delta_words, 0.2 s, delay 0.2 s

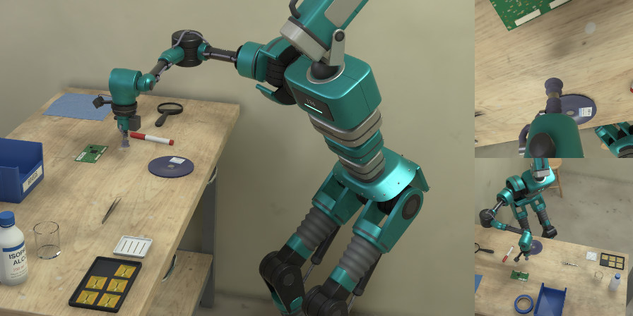R -274 805 1694, -1 100 -1, 31 1 95, 40. Camera 852, 2 44 90, 100 -4 0

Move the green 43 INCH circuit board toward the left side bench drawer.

R left 91 down 7 away 12 tipaway 0
